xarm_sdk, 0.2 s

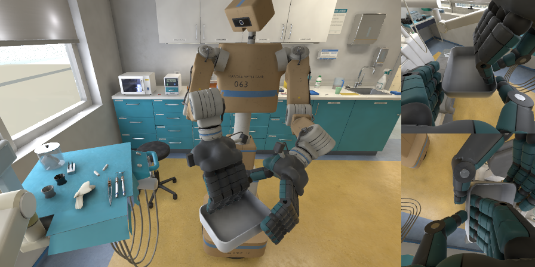R 732 -189 86, 23 18 -96, 83 48 29, 0, tips 0 -14 180, 43 9 183, 14 9 183, -14 9 183, -43 9 183. L 757 -108 80, 44 -72 -53, -86 -51 -2, 129, tips 0 77 182, 43 -78 184, 14 -78 184, -14 -78 184, -43 -78 184. Camera 1129 -235 490, -89 -3 -45, -3 100 0
right.set_servo_cartesian([732.3, -188.6, 86.3, 163.4, -2.3, 120.6])
right.set_gripper_position(0)
right.move_thumb(0.0, -13.9, 179.6)
right.move_index(42.7, 8.7, 183.1)
right.move_middle(14.2, 8.7, 183.1)
right.move_ring(-14.2, 8.7, 183.1)
right.move_little(-42.7, 8.7, 183.1)
left.set_servo_cartesian([756.8, -108.1, 80.0, -177.7, -57.8, -61.2])
left.set_gripper_position(701)
left.move_thumb(0.0, 77.0, 181.7)
left.move_index(42.7, -77.7, 184.4)
left.move_middle(14.2, -77.7, 184.4)
left.move_ring(-14.2, -77.7, 184.4)
left.move_little(-42.7, -77.7, 184.4)

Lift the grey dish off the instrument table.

right.set_servo_cartesian([732.2, -188.9, 86.3, 163.4, -2.2, 120.7])
right.move_thumb(0.0, 10.6, 166.9)
right.move_index(42.7, -2.1, 178.3)
right.move_middle(14.2, -2.1, 178.3)
right.move_ring(-14.2, -2.1, 178.3)
right.move_little(-42.7, -2.1, 178.3)
left.set_servo_cartesian([757.4, -107.9, 80.0, -177.6, -57.8, -61.2])
left.set_gripper_position(534)
left.move_thumb(0.0, 51.0, 183.7)
left.move_index(42.7, -67.7, 185.5)
left.move_middle(14.2, -67.7, 185.5)
left.move_ring(-14.2, -67.7, 185.5)
left.move_little(-42.7, -67.7, 185.5)
